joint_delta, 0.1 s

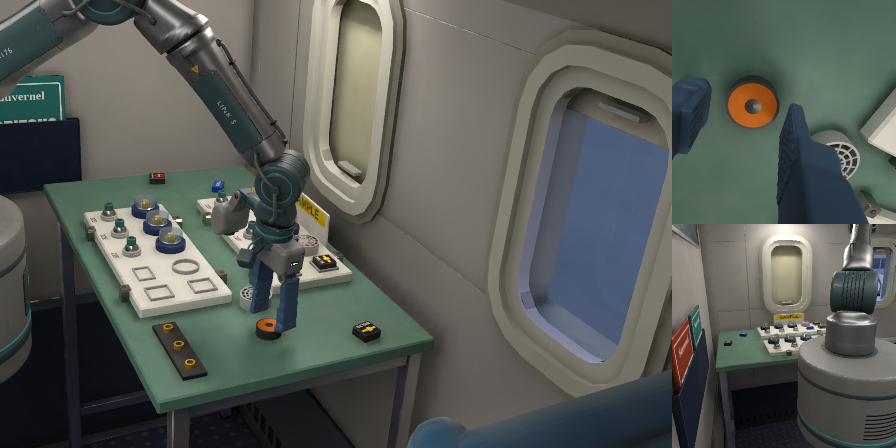R joints 35 46 95 7 45 -54, 505 -307 42, -4 12 -99, -24 96 13, 56. Torso joints 159. Base. Camera -18 -1403 755, 47 78 -41, 88 -47 9

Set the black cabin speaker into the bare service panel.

R500502500500497499500 B500500500
